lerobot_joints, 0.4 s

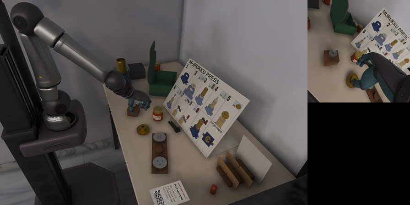R joints -17 -1 -40 131 51 29 -80, 409 -58 108, 0 0 -100, 96 27 1, 49, tips 15 15 124, 24 79 125, 7 79 125, -10 40 66, -21 39 60. Torso joints 556. Base. Camera 213 -826 731, 27 76 -59, 94 -33 1
{"j1.pos": -17.2, "j2.pos": -0.5, "j3.pos": -40.4, "j4.pos": 130.7, "j5.pos": 51.3, "j6.pos": 29.1, "j7.pos": -80.3, "grip.pos": 51, "thumb_x.pos": 14.5, "thumb_y.pos": 14.7, "thumb_z.pos": 123.9, "index_x.pos": 24.0, "index_y.pos": 78.7, "index_z.pos": 125.4, "middle_x.pos": 6.6, "middle_y.pos": 79.4, "middle_z.pos": 125.2, "ring_x.pos": -9.8, "ring_y.pos": 40.4, "ring_z.pos": 66.0, "little_x.pos": -21.1, "little_y.pos": 39.3, "little_z.pos": 59.8, "t1.pos": 555.7, "forward.pos": 0.0, "left.pos": 0.0, "turn_left.pos": 0.0}

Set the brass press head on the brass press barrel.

{"j1.pos": -10.3, "j2.pos": 11.5, "j3.pos": -41.1, "j4.pos": 131.2, "j5.pos": 75.9, "j6.pos": 30.6, "j7.pos": -104.0, "grip.pos": 51, "thumb_x.pos": 14.6, "thumb_y.pos": 14.8, "thumb_z.pos": 123.9, "index_x.pos": 23.9, "index_y.pos": 78.8, "index_z.pos": 125.3, "middle_x.pos": 6.6, "middle_y.pos": 79.5, "middle_z.pos": 125.1, "ring_x.pos": -9.8, "ring_y.pos": 40.4, "ring_z.pos": 65.7, "little_x.pos": -20.9, "little_y.pos": 39.4, "little_z.pos": 60.0, "t1.pos": 555.7, "forward.pos": 0.0, "left.pos": 0.0, "turn_left.pos": 0.0}
